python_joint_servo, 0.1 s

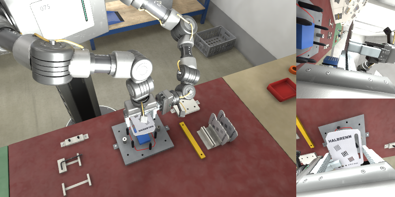R joints 98 -10 -113 71 -69 16 10, 536 44 163, 0 1 -100, -29 -96 -1, 99. L joints 53 38 -82 79 -17 54 -45, 517 87 154, -12 -99 -1, 1 -1 100, 4. Torso joints 853. Camera 914 -244 911, -47 40 -79, 63 78 2
right.servo_j([1.712, -0.183, -1.974, 1.234, -1.199, 0.274, 0.168])
right.gripper.move(0.099)
left.servo_j([0.931, 0.665, -1.431, 1.374, -0.303, 0.941, -0.781])
left.gripper.move(0.004)
torso.move(0.853)

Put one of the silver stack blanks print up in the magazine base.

right.servo_j([1.712, -0.183, -1.974, 1.235, -1.200, 0.273, 0.169])
right.gripper.move(0.086)
left.servo_j([0.926, 0.662, -1.427, 1.373, -0.298, 0.945, -0.782])
left.gripper.move(0.024)
